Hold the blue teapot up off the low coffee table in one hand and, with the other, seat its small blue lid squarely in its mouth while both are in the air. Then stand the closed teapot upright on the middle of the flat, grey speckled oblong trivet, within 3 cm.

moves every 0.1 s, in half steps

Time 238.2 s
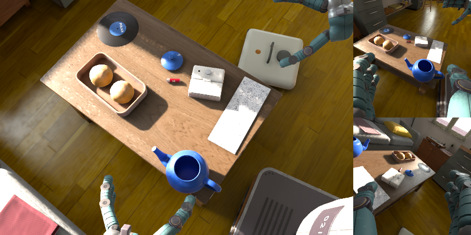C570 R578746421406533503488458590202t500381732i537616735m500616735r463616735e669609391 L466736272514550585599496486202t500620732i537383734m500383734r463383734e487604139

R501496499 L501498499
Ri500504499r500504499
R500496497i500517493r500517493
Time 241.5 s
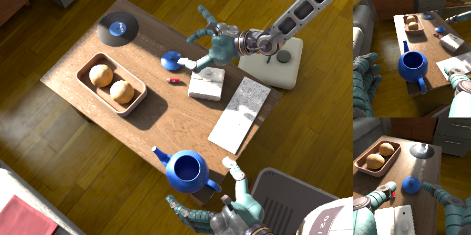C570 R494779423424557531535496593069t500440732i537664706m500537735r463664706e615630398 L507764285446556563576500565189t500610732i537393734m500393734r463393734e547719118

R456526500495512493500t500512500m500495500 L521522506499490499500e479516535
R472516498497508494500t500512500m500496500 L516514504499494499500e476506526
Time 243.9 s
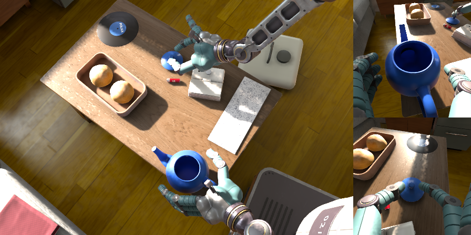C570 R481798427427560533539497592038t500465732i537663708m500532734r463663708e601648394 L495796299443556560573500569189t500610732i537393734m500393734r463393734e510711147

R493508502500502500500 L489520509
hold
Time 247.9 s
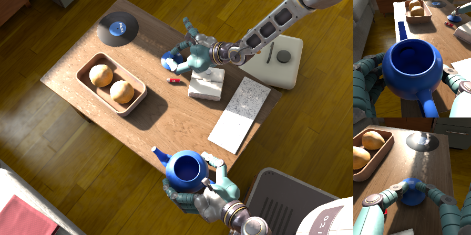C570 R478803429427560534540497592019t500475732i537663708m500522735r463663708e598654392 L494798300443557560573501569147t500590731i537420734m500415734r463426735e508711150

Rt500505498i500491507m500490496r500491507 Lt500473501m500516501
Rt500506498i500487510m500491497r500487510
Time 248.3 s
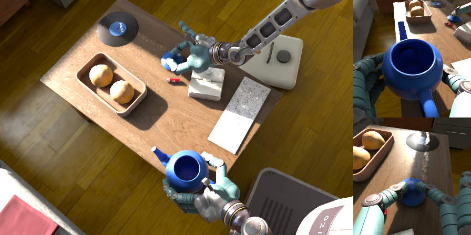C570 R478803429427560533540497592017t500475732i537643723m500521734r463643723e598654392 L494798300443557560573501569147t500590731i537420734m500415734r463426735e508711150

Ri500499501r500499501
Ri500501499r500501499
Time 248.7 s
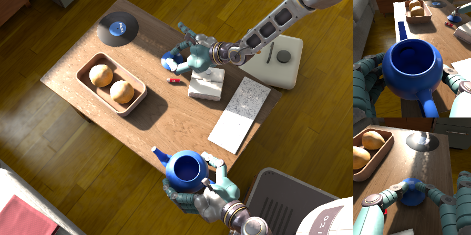C570 R478803429427560534540497592017t500475732i537638727m500521734r463638727e598654392 L494798300443557560573501569147t500590731i537420734m500415734r463426735e508711150

R500486497i500503498r500503498 L501488499
R501474499 L500478500
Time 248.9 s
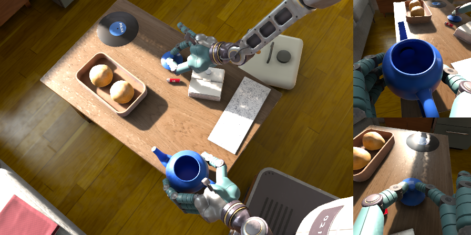C570 R478802429427560533540497592017t500475732i537637727m500521734r463637727e598653392 L494798300443557560573500569147t500590731i537420734m500415734r463426735e508710150

R501456499e503468506 L500464500
R501436501e506450508 L503452503
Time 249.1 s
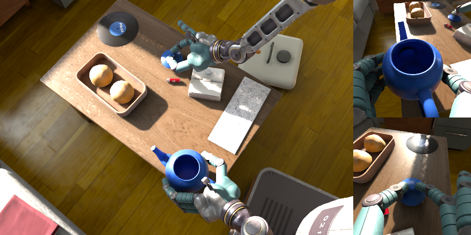C570 R478798429427560534540497592017t500475732i537638727m500521734r463638727e598650393 L494795301444557559573500569147t500590731i537420734m500415734r463426735e507709150

R501414499e507428510 L512436508
R503396497500498500500e506408508 L522432520500504500500
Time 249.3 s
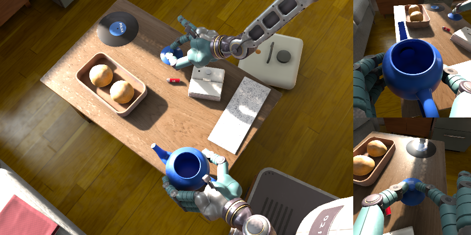C570 R478789429428560534540497591017t500475732i537638727m500521734r463638727e599643394 L495789302444558560573500568147t500590731i537420734m500415734r463426735e505707150

R507386490500496500500e512396505 L535438538501510501500
R514382485500494500500e523398505 L544448552501518501500
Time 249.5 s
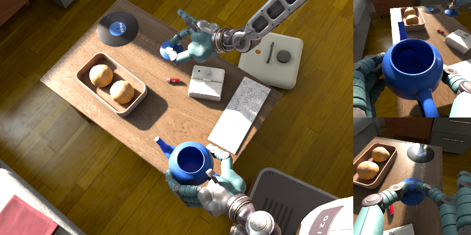C570 R479778428427560534540497592017t500475732i537638727m500521734r463638727e599632394 L499783306447558562576500565147t500590731i537420734m500415734r463426735e503706153

R525386476500492500500e540400504 L552462559501526501500
R536390468500490500500 L550470558501530501500
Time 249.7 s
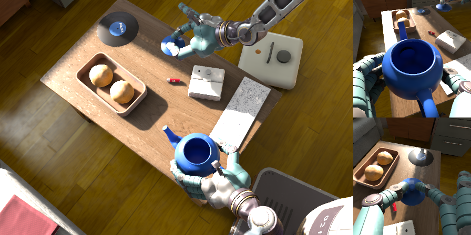C570 R482767426427560532538496593017t500475732i537638727m500521734r463638727e602621394 L504780312452558566581501558147t500590731i537420734m500415734r463426735e499703157

R549402453499488501500 L550482558501532501500
R557412444499488501500e565422498 L550484558503532500500e465466538
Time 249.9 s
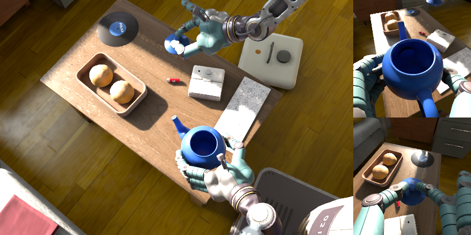C570 R487758421426560530535496594017t500475732i537638727m500521734r463638727e607610394 L509779319460557571587501549147t500590731i537420734m500415734r463426735e496700161

R571426438499488501500e571434497 L550488558501534499500e466464542
R574438432499488501500e569442496 L550490558501534499500
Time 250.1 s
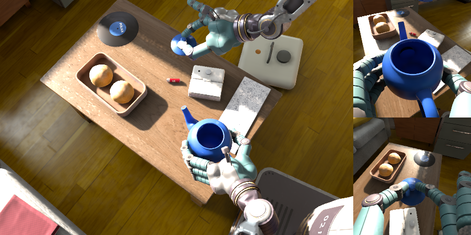C570 R494751415425561527532496595017t500475732i537638727m500521734r463638727e613602393 L515779325468558575592501539147t500590731i537420734m500415734r463426735e492697165

R579450426499488501500e569454496 L549492559501534501500
R581460422499488501500e571466497 L552494559501532501500
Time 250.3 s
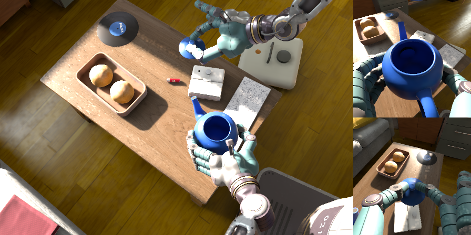C570 R502746408425561525528496596017t500475732i537638727m500521734r463638727e619596392 L520778331476557578596501528147t500590731i537420734m500415734r463426735e489693170

R585470420499488501500e571474497 L549496556500532500500
R586478422497486503500 L550494558501532499500
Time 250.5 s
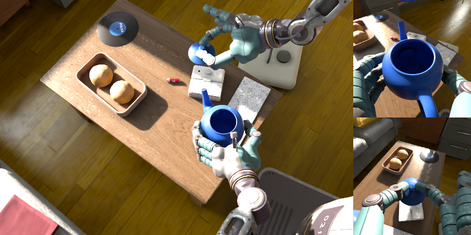C570 R511744400424560523525496597017t500475732i537638727m500521734r463638727e625592391 L525779337485557580598501518147t500590731i537420734m500415734r463426735e486690176

R588484420497486503500 L549494559501532499500
R589490419499488501500e562492498 L550494560500532500500
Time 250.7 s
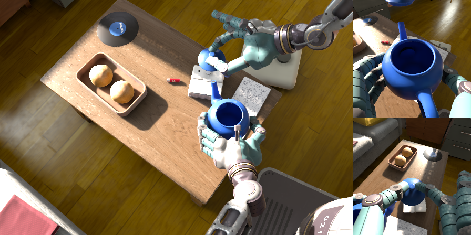C570 R519742392422560519521496598017t500475732i537638727m500521734r463638727e631589391 L530779344494557582600500507147t500590731i537420734m500415734r463426735e483686183

R588492417499488501500e559498498 L549494559500532500500
R586498419497488500500e561504499 L547496558500532500500
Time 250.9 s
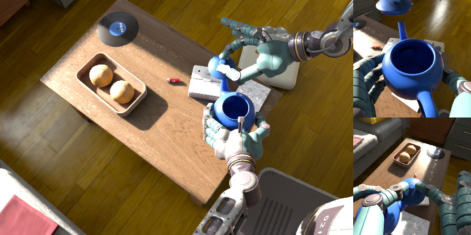C570 R528742384422560517518496598017t500475732i537638727m500521734r463638727e636588390 L536779350503557582600500496147t500590731i537420734m500415734r463426735e481681191

R588500420496488502500e561506499 L546496556500530500500
R583500422497488500500e559510498 L542494552500528500500
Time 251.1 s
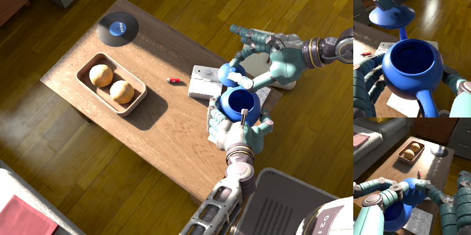C570 R537742377421560514515496599017t500475732i537638727m500521734r463638727e642588390 L541779356512557581599500485147t500590731i537420734m500415734r463426735e480677200

R575500431499490501500 L537494542500524500500
R560500441499492501500 L527494533500518500500
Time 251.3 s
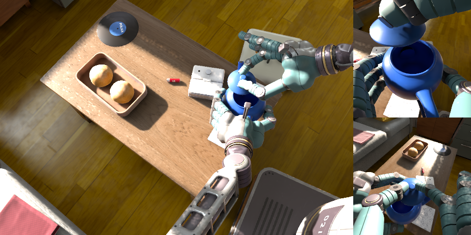C570 R544742371421560513512496599017t500475732i537638727m500521734r463638727e647588390 L544779361518558580597500477147t500590731i537420734m500415734r463426735e479674207

R542500457497494500500 L519496521500512500500
R527500471497494500500 L510496512500506500500
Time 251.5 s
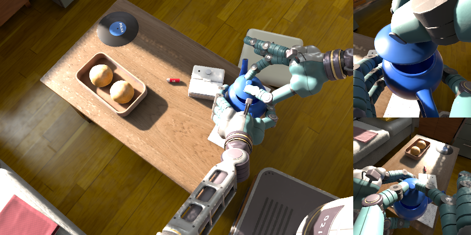C570 R548743367421560511511496599017t500475732i537638727m500521734r463638727e650589390 L546779363522558579596500473147t500590731i537420734m500415734r463426735e479671211

hold
L500494500501500501500
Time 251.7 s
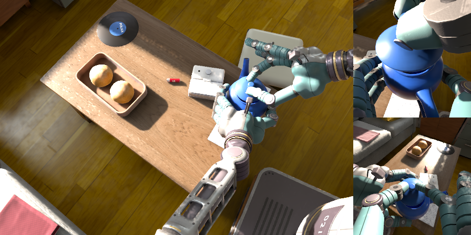C570 R549743366420560510510497599017t500475732i537638727m500521734r463638727e651589390 L546779363522558578596500473147t500590731i537420734m500415734r463426735e479671213

R501496499
hold
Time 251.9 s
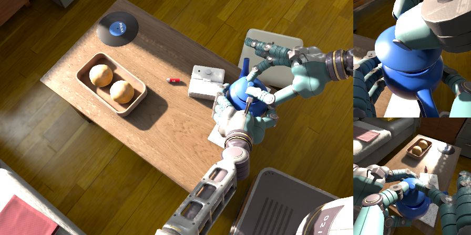C570 R549743366420560509510497599017t500475732i537638727m500521734r463638727e651589389 L546779363522558579596501473147t500590731i537420734m500415734r463426735e479671213

hold
hold
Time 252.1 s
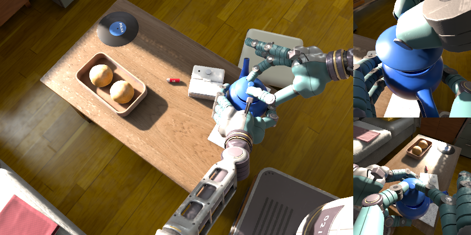C570 R549743366420560509509497600017t500475732i537638727m500521734r463638727e651589389 L546779363522558579596501473147t500590731i537420734m500415734r463426735e479671213

R500498497
hold
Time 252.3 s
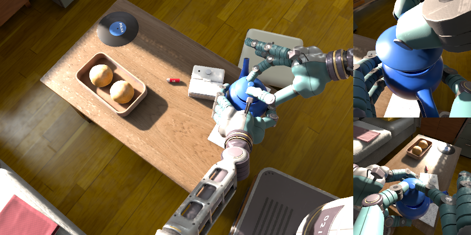C570 R549743366420560509509497600017t500475732i537638727m500521734r463638727e651589389 L546779363522558579596501473147t500590731i537420734m500415734r463426735e479671213

R501498496 L500492497
hold
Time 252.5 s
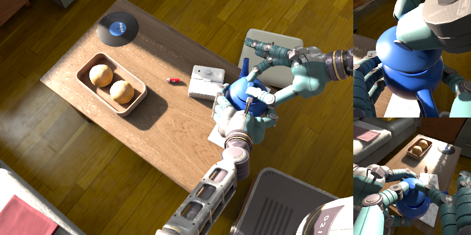C570 R549743366420560509509497600017t500475732i537638727m500521734r463638727e651589389 L546779363522558579596501473147t500590731i537420734m500415734r463426735e479671213

hold
hold
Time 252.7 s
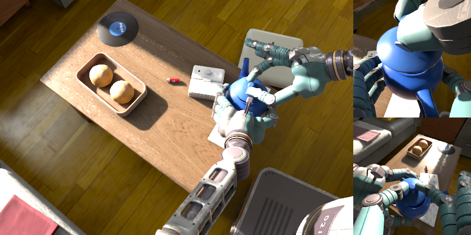C570 R549743366420560509509497600017t500475732i537638727m500521734r463638727e651589389 L546779363522558579596501473147t500590731i537420734m500415734r463426735e479671213

R504506501
R509514505e509522505
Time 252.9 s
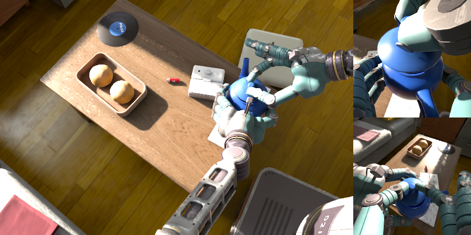C570 R549744366421560509509497600017t500475732i537638727m500521734r463638727e651590390 L546779363522558579596501473147t500590731i537420734m500415734r463426735e479671213

R510522507e510530510
R509524505e507532510 L500494497
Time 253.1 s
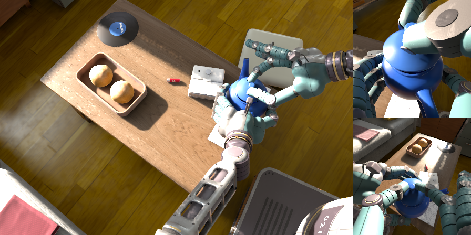C570 R550747367420560509509497600017t500475732i537638727m500521734r463638727e652592390 L546779363522558579596501473147t500590731i537420734m500415734r463426735e479671213

R504520501e502528510
R503516500
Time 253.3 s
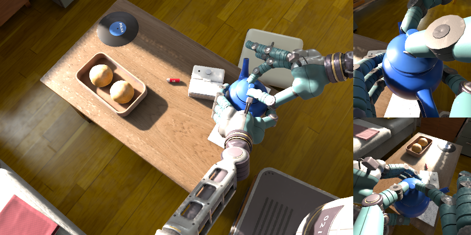C570 R550750367420560509509497600017t500475732i537638727m500521734r463638727e653595391 L546779363522558579596501473147t500590731i537420734m500415734r463426735e479670213

R501512499
R501512499
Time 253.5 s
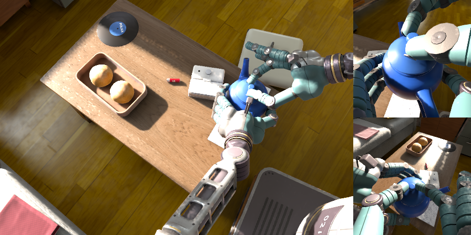C570 R550751367420560509509497600017t500475732i537638727m500521734r463638727e653597392 L546779363522558579596501473147t500590731i537420734m500415734r463426735e479671213

R500512497
R501510499
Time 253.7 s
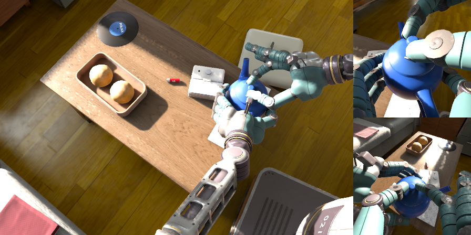C570 R550753367420560509509497600017t500475732i537638727m500521734r463638727e653599393 L546779363522558579596501473147t500590731i537420734m500415734r463426735e479671213

R500506497
hold
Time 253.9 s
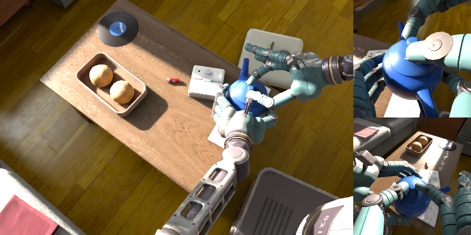C570 R550753367420560509509497600017t500475732i537638727m500521734r463638727e652600393 L546779363522558579596501473147t500590731i537420734m500415734r463426735e479671213

hold
hold
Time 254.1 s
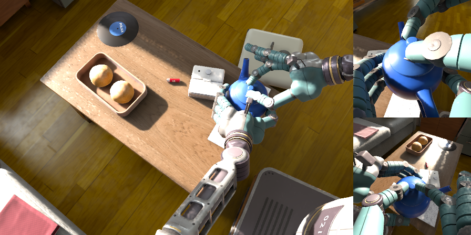C570 R550753367420560509509497600017t500476732i537638727m500521734r463638727e652600393 L546779363521558579596501473147t500590731i537420734m500415734r463426735e479671213

R503496497t500504499i500503498m500493498r500503498
R503494497t500501499i500501499m500498499r500501499
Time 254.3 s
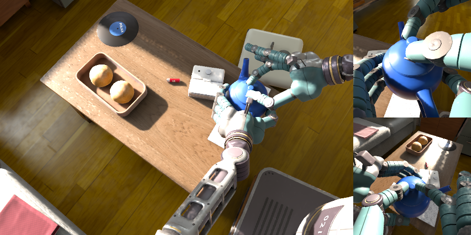C570 R550753367420560509509497600017t500475732i537638727m500521734r463638727e652600393 L546779363521558579596501473147t500590731i537420734m500415734r463426735e479671213

R501494496t500499500i500501500m500501500r500501500 L500492497501500499500
R500492497t500499500
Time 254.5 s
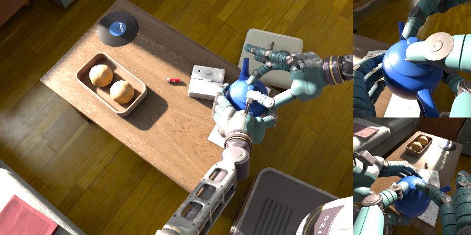C570 R550753367420560509509497600020t500474732i537635728m500522734r463635728e652599393 L546779363522558579596500473147t500590731i537420734m500415734r463426735e479671213

R501488499t500498500i500503498m500502500r500503498
R504480498t500497500m500502500
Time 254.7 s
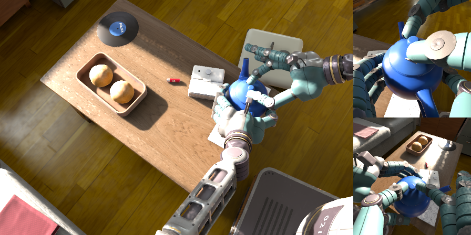C570 R550752367421560509509497600021t500473732i537636728m500523735r463636728e652599393 L546779363522558579596500473147t500590731i537420734m500415734r463426735e479671212

R511470497t500494500i500509494m500506500r500509494e512476490
R521462495t500489500i500516489m500511500r500516489e519466485 L501496496t500471501r500514499
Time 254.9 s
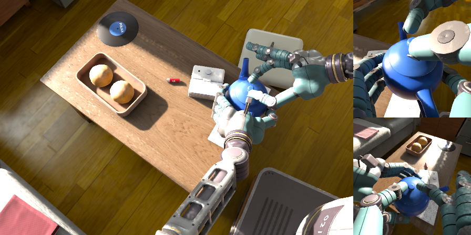C570 R552749367421560509510497599027t500470732i537637727m500526735r463637727e653596392 L546779363522558579596500473147t500590731i537420734m500415734r463426735e479671212

R542458493i500522484m500511500r500522484e533458479 L503504497
R565458489i500516488r500516488e547454473 L503516497
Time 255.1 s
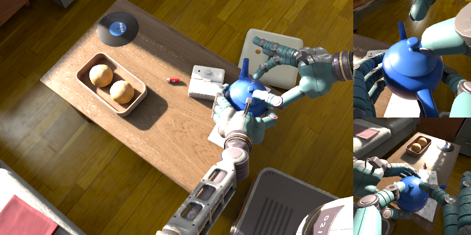C570 R556745367421560510510497599041t500464732i537648720m500533735r463648720e656591389 L546780363522558579596500473147t500590731i537420734m500415734r463426734e479672212

R586466487m500503500e562460468 L500536497
R594474487i500507495r500507495e565468468 L500550497
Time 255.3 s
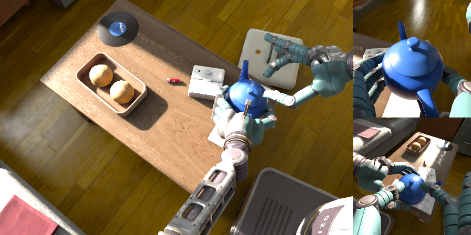C570 R565742365421561510510496599044t500462732i537650718m500535735r463650718e661586386 L546785363522558579596500473147t500590731i537420734m500415734r463426734e480675212

R589482487499500501500e560478471 L498556496
R576488489i500506495r500506495 L501550496
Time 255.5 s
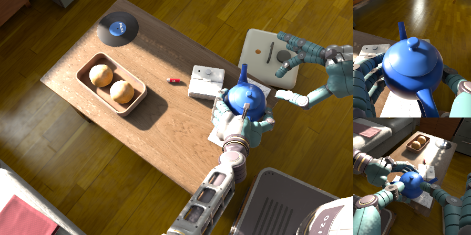C570 R574740364421560510510497599045t500462732i537655715m500535735r463655715e667583383 L546791363522557579596500473147t500590731i537420734m500415734r463426734e482680211

R555492491i500509492r500509492 L500536497
R535494494i500508492r500508492 L500524497
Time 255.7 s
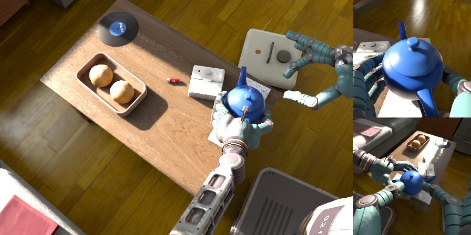C570 R579740364421560510510497599045t500462732i537659711m500535735r463660711e671581381 L546795363522557579596500473147t500590731i537420734m500415734r463426734e484685210

R517496497 L500514497
Ri500503497r500503497 L500510497
